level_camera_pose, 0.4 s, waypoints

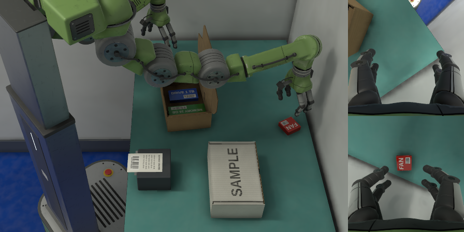R 419 1228 1191, 0 100 0, -49 0 87, 73, tips 18 -45 146, 18 44 146, -18 45 146, -18 -44 146. L -61 1233 1555, 0 100 0, -70 0 71, 126, tips 18 74 146, 18 -74 147, -18 -74 146, -18 74 146. Base. Camera 1355, 0 74 68, 100 0 0
R605807548500600500451500587073t500500500i500500500m500500500r500500500 L485808639500600500430500571126t500500500i500500500m500500500r500500500 B500500500

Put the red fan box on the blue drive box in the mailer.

R606808548500600500451500587074m500501500 L486809639500600500430499571126t500499500 B501500500
